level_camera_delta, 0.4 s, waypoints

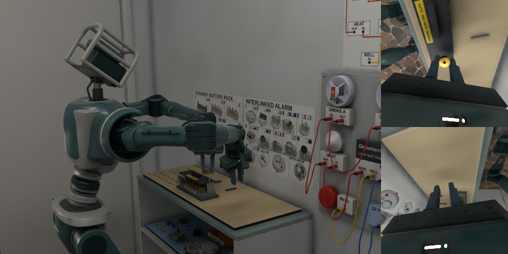R 154 503 1568, 7 91 41, -85 27 -45, 22. L 53 519 1749, -1 100 0, 99 1 12, 24. Base. Camera 646, -1 19 98, 100 3 0

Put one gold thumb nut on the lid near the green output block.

R500499500500500500500 L507508492501495499476 B500500500
